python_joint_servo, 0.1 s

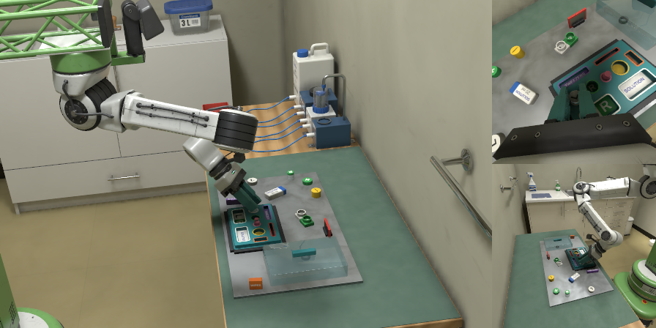R joints 27 85 -121 125 -146 97 133, 721 73 851, 62 -28 -74, -42 -91 0, 21. Torso joints 436. Base. Camera 598 -1555 1861, 6 88 -47, 99 -10 -7
arm.servo_j([0.468, 1.482, -2.117, 2.180, -2.541, 1.689, 2.323])
arm.gripper.move(0.021)
torso.move(0.436)
base.move(0.000, 0.000, 0.000)

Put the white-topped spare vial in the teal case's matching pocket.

arm.servo_j([0.469, 1.482, -2.117, 2.180, -2.541, 1.687, 2.323])
arm.gripper.move(0.036)
